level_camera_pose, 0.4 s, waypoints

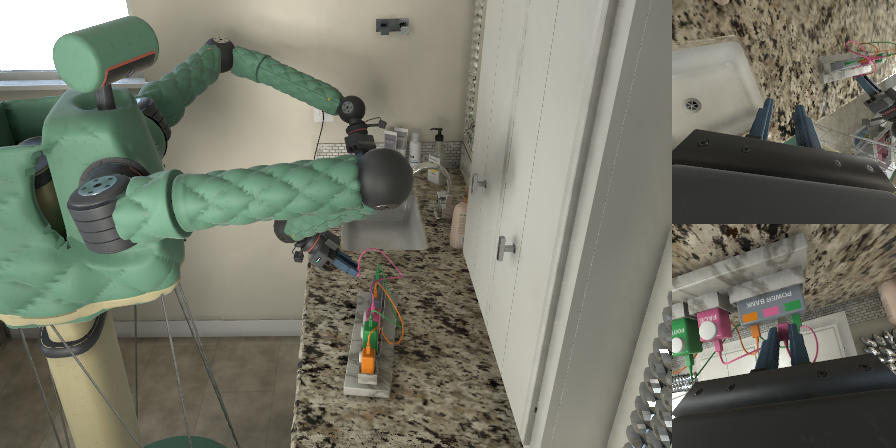R 28 932 1363, 79 60 -9, 14 -4 99, 15. L 83 826 1740, 23 80 -55, -52 -37 -77, 30. Base. Camera 1074, -1 50 87, 100 2 0
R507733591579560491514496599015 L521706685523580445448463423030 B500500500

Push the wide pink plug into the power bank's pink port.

R514734585582556488513502599000 L521706685523580445448462423030 B500499500
